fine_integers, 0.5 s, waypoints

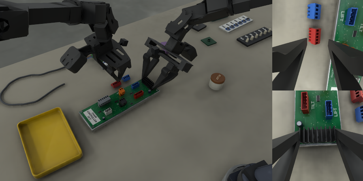R 355 46 25, -18 60 -78, 96 26 -3, 44. L 393 140 46, 2 -13 -99, -96 -27 1, 29. Camera -86 276 506, 64 -27 -72, -38 -92 1
35474,4620,2504,-15523,-20113,-5167,4369,39344,14035,4610,24289,-18446,1481,2887

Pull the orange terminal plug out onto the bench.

35465,4597,2513,-15522,-20114,-5169,3351,34575,13598,5372,24579,-18803,767,2888
